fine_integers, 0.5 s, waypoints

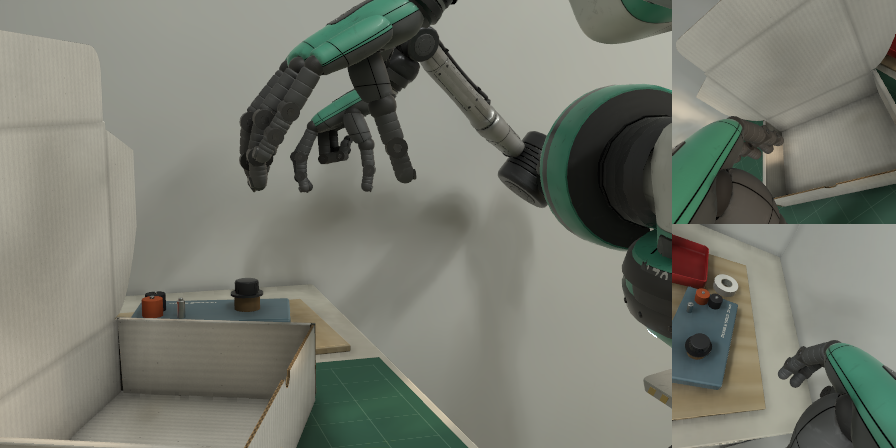R 386 -408 189, 1 7 -100, 90 -43 -3, 73, tips 15 3 124, 24 91 126, 6 91 125, -10 40 66, -21 39 59. L 464 49 244, -1 0 -100, -100 0 1, 96, tips 15 12 123, 21 -106 124, 4 -106 125, -13 -107 122, -28 -104 102. Base. Camera 560 661 296, -16 -98 -15, -99 16 -1
38596,-40813,18889,-26116,-16379,-677,7257,1496,298,12422,2358,9051,12566,605,9059,12535,-973,4007,6619,-2124,3917,5944,46359,4942,24442,22182,-22149,-29,9600,1510,1200,12308,2107,-10571,12421,399,-10625,12528,-1252,-10686,12156,-2814,-10441,10219,0,0,0

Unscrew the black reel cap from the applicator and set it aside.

50819,-32291,12575,-26850,-15616,-251,7286,1510,279,12420,2355,9071,12564,602,9078,12536,-977,4011,6633,-2068,3919,5950,46336,4947,24463,22179,-22153,-30,9600,1510,1200,12308,2107,-10571,12422,400,-10625,12528,-1252,-10686,12156,-2814,-10441,10219,2,-2,-2
